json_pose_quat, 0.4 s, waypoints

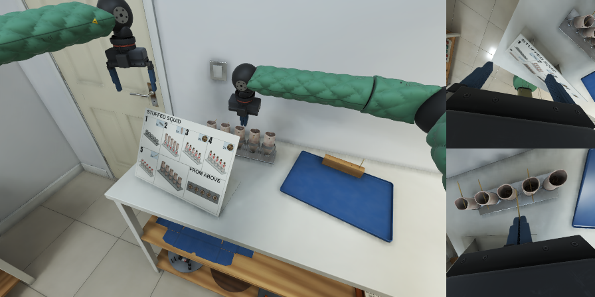R 836 -83 215, 27 -7 -96, -35 -94 -3, 2. L 805 300 374, 0 0 -100, 0 -100 0, 110. Base. Camera 152 2 638, 77 0 -63, 0 -100 0
{"right": {"position": [0.836, -0.083, 0.215], "rotation": [0.010, 0.974, -0.176, 0.139], "gripper": 0.002}, "left": {"position": [0.805, 0.300, 0.374], "rotation": [0.000, 1.000, 0.000, -0.001], "gripper": 0.110}, "base": [0.000, 0.000, 0.000]}

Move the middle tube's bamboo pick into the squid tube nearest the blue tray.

{"right": {"position": [0.768, -0.160, 0.189], "rotation": [-0.034, 0.929, -0.225, 0.292], "gripper": 0.000}, "left": {"position": [0.805, 0.299, 0.375], "rotation": [0.000, 1.000, 0.000, 0.000]}}
